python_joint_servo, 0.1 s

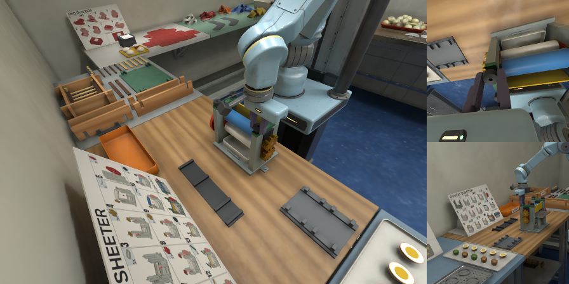R joints -57 32 -46 108 13 62 160, 490 187 198, -1 1 -100, -1 -100 -1, 23. Torso joints 539. Base. Camera 816 449 539, -41 -58 -70, -78 62 -6
arm.servo_j([-0.988, 0.558, -0.807, 1.883, 0.225, 1.081, 2.791])
arm.gripper.move(0.023)
torso.move(0.539)
base.move(0.000, 0.000, 0.000)

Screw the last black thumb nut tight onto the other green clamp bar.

arm.servo_j([-1.026, 0.586, -0.869, 1.886, 0.272, 1.106, 2.822])
arm.gripper.move(0.000)
